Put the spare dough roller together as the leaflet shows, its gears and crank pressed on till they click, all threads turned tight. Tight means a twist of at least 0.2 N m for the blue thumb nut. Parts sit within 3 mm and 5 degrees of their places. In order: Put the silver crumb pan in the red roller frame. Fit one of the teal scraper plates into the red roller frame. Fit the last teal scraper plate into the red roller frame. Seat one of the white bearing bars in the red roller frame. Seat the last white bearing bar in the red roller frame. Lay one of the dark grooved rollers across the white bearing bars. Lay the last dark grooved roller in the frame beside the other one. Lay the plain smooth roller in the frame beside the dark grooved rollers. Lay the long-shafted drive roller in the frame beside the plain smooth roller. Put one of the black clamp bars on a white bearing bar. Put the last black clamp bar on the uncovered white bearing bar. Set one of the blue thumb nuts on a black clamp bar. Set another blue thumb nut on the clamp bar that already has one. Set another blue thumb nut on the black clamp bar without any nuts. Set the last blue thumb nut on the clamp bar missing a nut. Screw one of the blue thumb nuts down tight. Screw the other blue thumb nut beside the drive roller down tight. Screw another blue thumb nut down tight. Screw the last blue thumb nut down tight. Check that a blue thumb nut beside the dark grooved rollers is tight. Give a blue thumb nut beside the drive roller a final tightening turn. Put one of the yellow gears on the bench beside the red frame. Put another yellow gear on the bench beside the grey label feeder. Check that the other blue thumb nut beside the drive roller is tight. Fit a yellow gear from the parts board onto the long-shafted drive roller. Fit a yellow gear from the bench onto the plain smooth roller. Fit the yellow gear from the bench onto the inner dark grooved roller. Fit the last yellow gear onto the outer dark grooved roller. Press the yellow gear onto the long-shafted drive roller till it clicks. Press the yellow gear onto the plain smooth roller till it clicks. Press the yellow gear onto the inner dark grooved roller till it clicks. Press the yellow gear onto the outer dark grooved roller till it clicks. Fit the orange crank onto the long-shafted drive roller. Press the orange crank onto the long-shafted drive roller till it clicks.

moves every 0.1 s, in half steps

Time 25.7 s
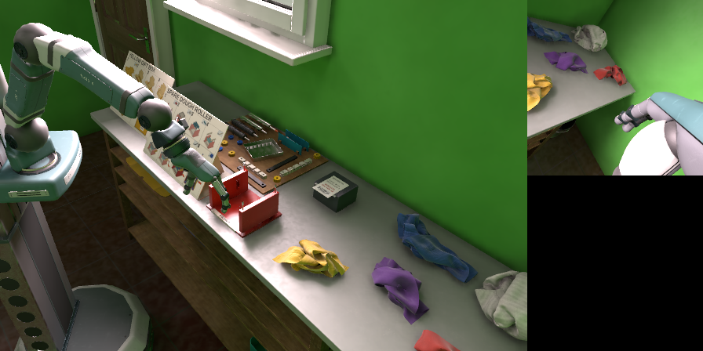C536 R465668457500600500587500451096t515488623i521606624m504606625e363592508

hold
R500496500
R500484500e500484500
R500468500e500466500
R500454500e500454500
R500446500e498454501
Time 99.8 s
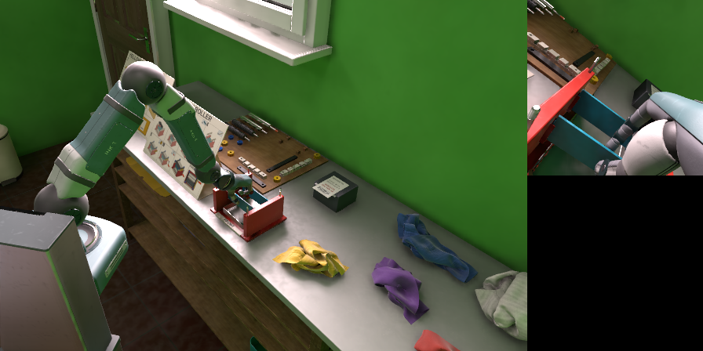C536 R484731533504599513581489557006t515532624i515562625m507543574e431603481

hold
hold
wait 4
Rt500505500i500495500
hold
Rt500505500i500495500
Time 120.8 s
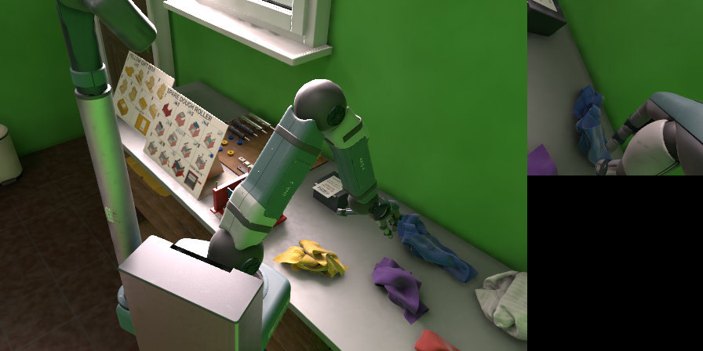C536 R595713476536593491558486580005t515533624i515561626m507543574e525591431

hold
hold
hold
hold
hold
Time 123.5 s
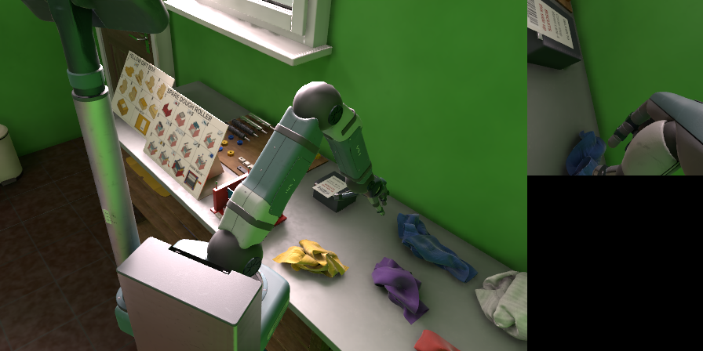C536 R594713506544590496534488593015t515526624i515568626m507543574e526598444

R466500633495470491500
R462500630497470490500
R455500630497470490500
R450502627497470490500
R443502625497472490500
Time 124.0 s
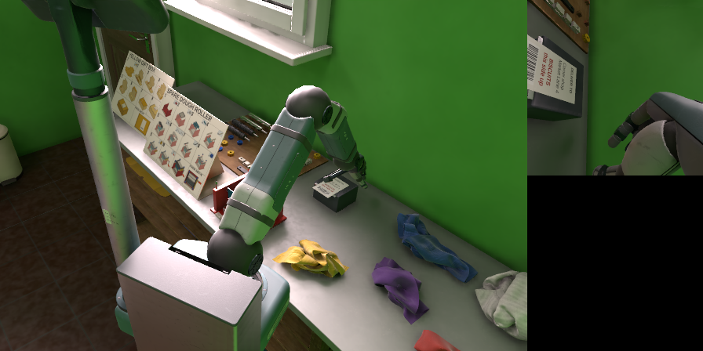C536 R585713539552586504507491599015t515526624i515568626m507543574e523606458

R438502621499472490500
R433500620499472490500
R430500615499472490500
R425500612499474490500
R420502609499474490500
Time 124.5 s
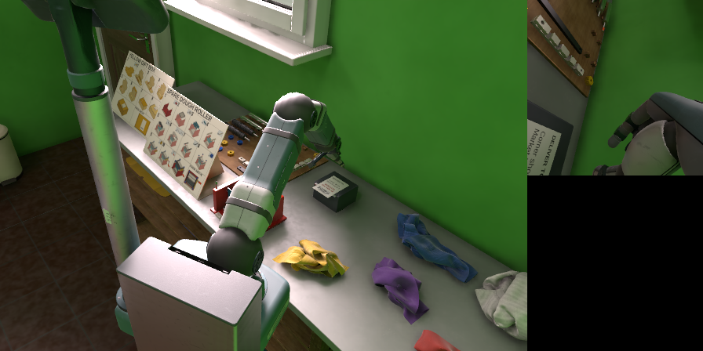C536 R569713570557581516483493598015t515526624i515568626m507543574e517617470

R417504606499474490500
R414512603499474490500
R410522598499476490500
R410540591499476490500
R415560579501478489500
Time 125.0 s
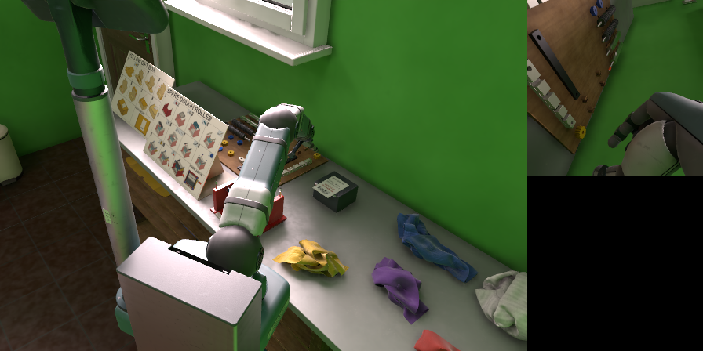C536 R548718596559576527461498592015t515526624i515568626m507543574e509633482

R431584562502482491500
R449598544502486491500
R469594524502490493500
R486574508
R496540501
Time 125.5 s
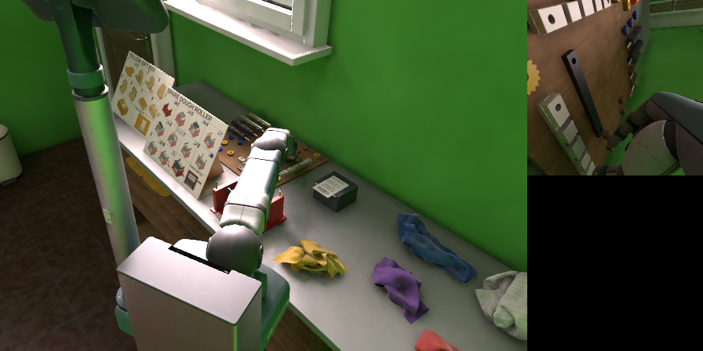C536 R537739606560572534451500587015t515526624i515568626m507543574e505657488

hold
R500502500
hold
R500502500
R500514500
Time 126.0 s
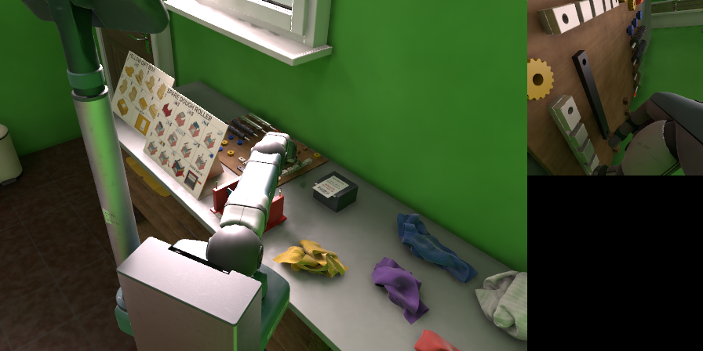C536 R537741606560572534451500587015t515526624i515568626m507543574e505659488

R502530499498500499500
R502540499
R502534499500500500500
R499520498
hold
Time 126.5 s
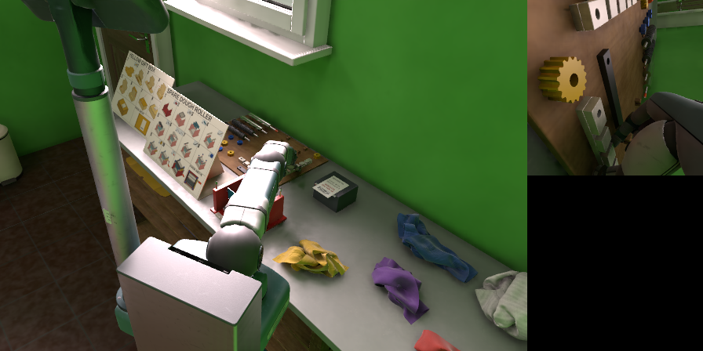C536 R537749606560572534451500587015t515526624i515568626m507543574e505667488

R500500500
hold
Rt500505500i500495500
hold
Rt500505500i500495500
Rt500504500i500494500
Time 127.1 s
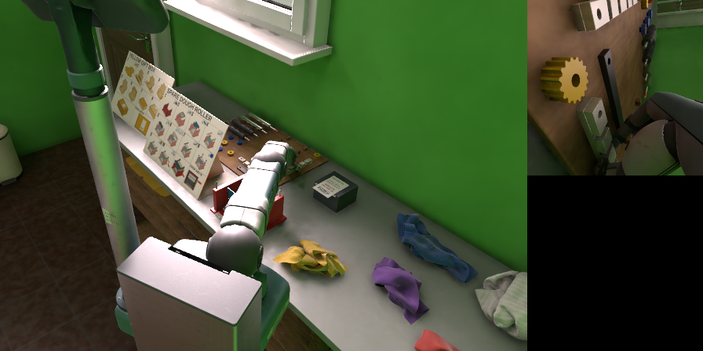C536 R537749606560572534451500587008t515531624i516563626m507543574e505667488

Rt500504500i500494500
Rt501500500i500498499
Rt501504499i501495498m500500499
Rt501507498i501494498m500500497
R500496500t500508498i501493498
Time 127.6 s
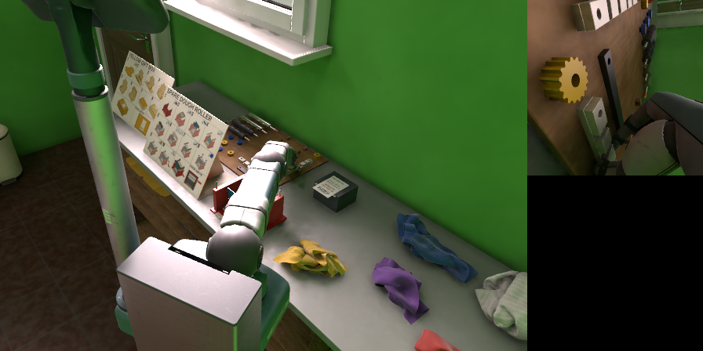C536 R537749606560572534451500587006t515531624i516561625m507543572e505667488

R498474501m500500497
R492446500500498500500m500500497
R468420497500496500500m500500497
R444406494500492500500
R429396492500492500500m500500497
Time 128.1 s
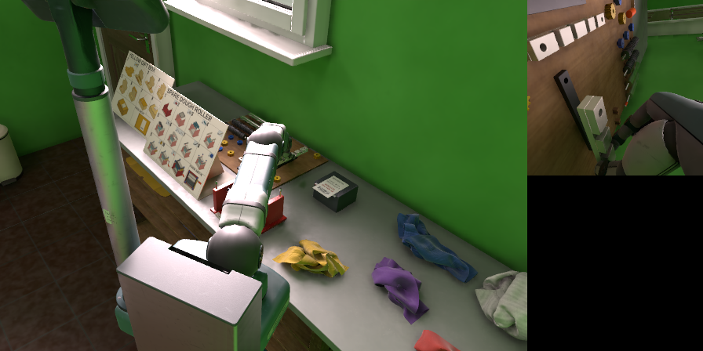C536 R529732605559572537447500585006t515531624i515560625m507543568e502650488

R424394489501490502500
R426394489501490502500
R428400488500490500500m500501498
R441418490500492500500
R458440492
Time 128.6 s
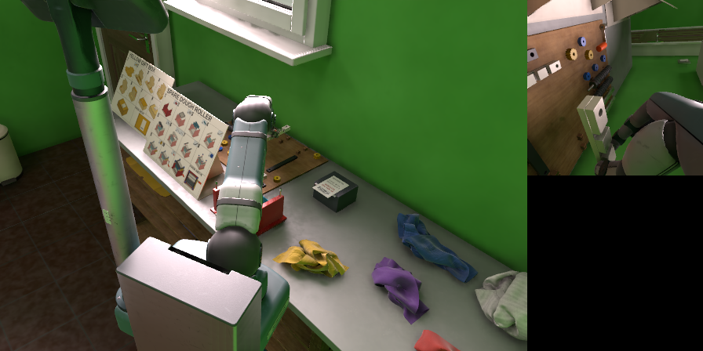C536 R512708603556572542441499581006t515531624i515561625m507544565e494627483

R478468496498498501500
R491488498
R498500501500500500500
hold
hold
hold
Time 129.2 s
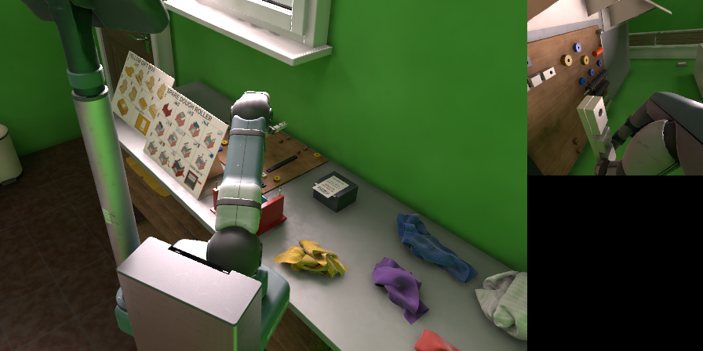C536 R510705603555572542440499580006t515531624i515561625m507545565e493624481

B500500493
B500500481
R504500499 B500500465
B500500451
R504498499 B500500440
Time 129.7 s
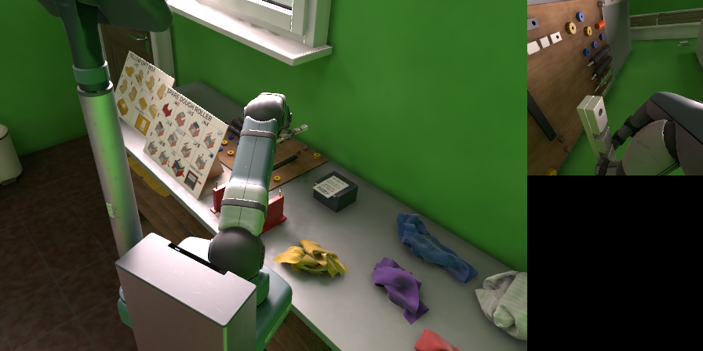C536 R533705598560572536449499586006t515531624i515561625m507545565e501624480

R502498499 B500500432
B500500426
R502500499 B500500422
B500500422
B500500425
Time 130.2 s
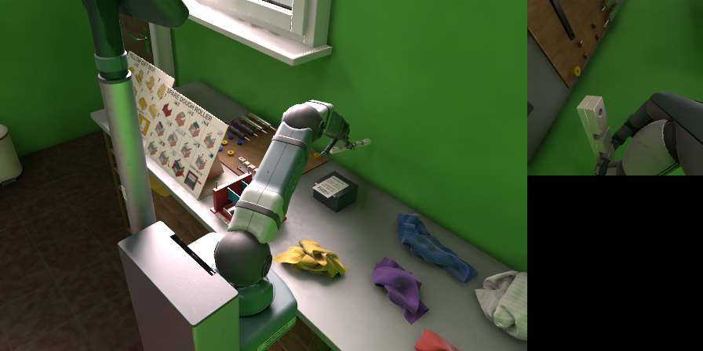C536 R586705576567572519474499597006t515531624i515561625m507545565e523624471

B500500430
B500500437
B500500448
R499500501 B500500461
B500500475
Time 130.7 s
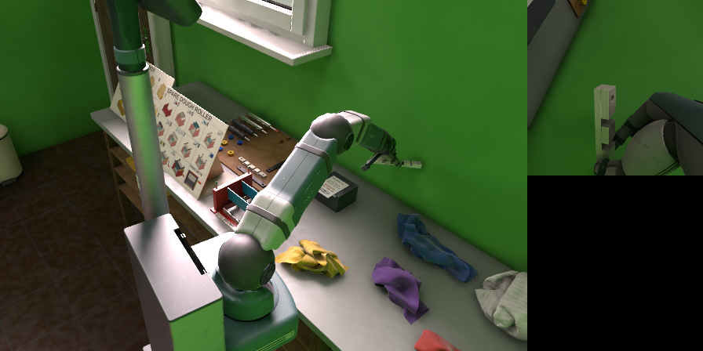C536 R619705552569572506493499600006t517532624i515560625m507545565e538624460

R497500503 B499500489
R497498503 B493500498
Rt497506498 B481500501
B466500501
B453500501
